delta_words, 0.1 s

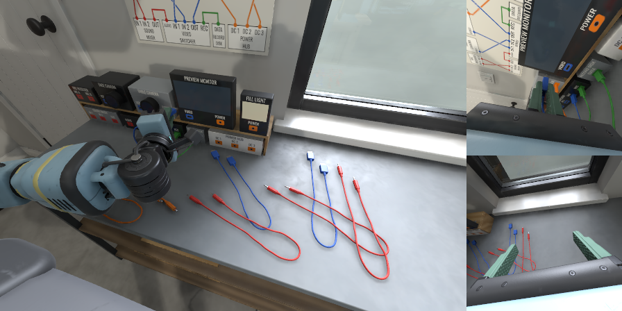R 432 169 155, 10 71 70, 99 1 -15, 110. L -167 272 410, -7 6 100, 8 100 -5, 10. Base. Head 17 46. Camera 433, 0 72 70, 100 0 0

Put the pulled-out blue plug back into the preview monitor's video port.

R right 0 L right 10 down 22 away 9 tipaway 2 ccw 7 tipleft 3 close 10 B500500500
